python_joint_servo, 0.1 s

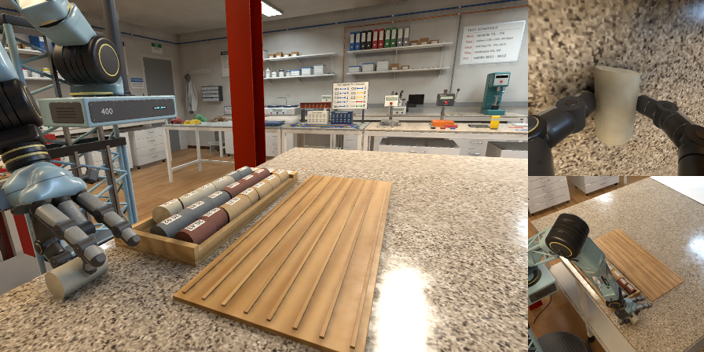R joints 73 47 23 129 -23 -7 -35, 458 -377 37, 39 -1 -92, 92 -1 39, 40, tips 0 -33 175, 30 117 163, 0 31 178, -30 117 163. Torso joints 675. Base. Camera 931 -636 301, -41 87 -27, 91 42 -3
arm.servo_j([1.270, 0.818, 0.397, 2.260, -0.408, -0.131, -0.603])
arm.gripper.move(0.040)
arm.move_thumb(0.000, -0.033, 0.175)
arm.move_index(0.030, 0.117, 0.163)
arm.move_middle(0.000, 0.031, 0.178)
arm.move_ring(-0.030, 0.117, 0.163)
torso.move(0.675)
base.move(0.000, 0.000, 0.000)

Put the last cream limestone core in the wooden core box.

arm.servo_j([1.195, 0.797, 0.349, 2.237, -0.374, -0.067, -0.586])
arm.gripper.move(0.025)
arm.move_thumb(0.000, -0.006, 0.166)
arm.move_index(0.030, 0.109, 0.169)
arm.move_middle(0.000, -0.009, 0.161)
arm.move_ring(-0.030, 0.109, 0.169)
